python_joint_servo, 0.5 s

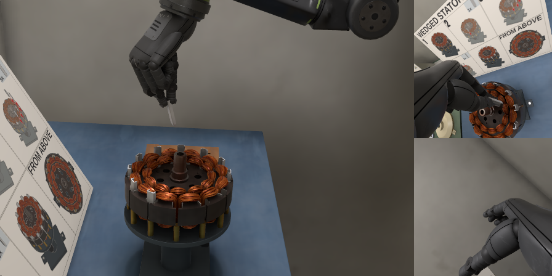R joints 4 0 -8 103 44 -14 50, 587 -84 390, 58 81 12, 81 -59 5, 81, tips 13 -10 103, 18 89 104, 3 90 105, -11 90 102, -24 88 86. L joints 90 40 -119 114 57 -75 113, 450 169 249, -27 -7 -96, -82 -50 27, 0, tips 12 -34 105, 14 -45 106, 6 -37 56, -8 -34 50, -18 -34 45. Torso joints 917. Base. Camera 363 899 572, 3 -89 -46, -100 -7 6
right.servo_j([0.075, 0.004, -0.133, 1.801, 0.775, -0.236, 0.877])
right.gripper.move(0.081)
right.move_thumb(0.013, -0.010, 0.103)
right.move_index(0.018, 0.089, 0.104)
right.move_middle(0.003, 0.090, 0.105)
right.move_ring(-0.011, 0.090, 0.102)
right.move_little(-0.024, 0.088, 0.086)
left.servo_j([1.566, 0.700, -2.079, 1.986, 0.995, -1.305, 1.975])
left.gripper.move(0.000)
left.move_thumb(0.012, -0.034, 0.105)
left.move_index(0.014, -0.045, 0.106)
left.move_middle(0.006, -0.037, 0.056)
left.move_ring(-0.008, -0.034, 0.050)
left.move_little(-0.018, -0.034, 0.045)
torso.move(0.917)
base.move(0.000, 0.000, 0.000)

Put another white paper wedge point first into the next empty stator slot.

right.servo_j([0.076, 0.000, -0.130, 1.804, 0.770, -0.243, 0.879])
left.servo_j([1.741, 0.710, -2.343, 1.945, 1.291, -1.394, 2.722])
left.move_thumb(0.014, -0.043, 0.102)
left.move_index(0.015, -0.036, 0.103)
torso.move(0.916)
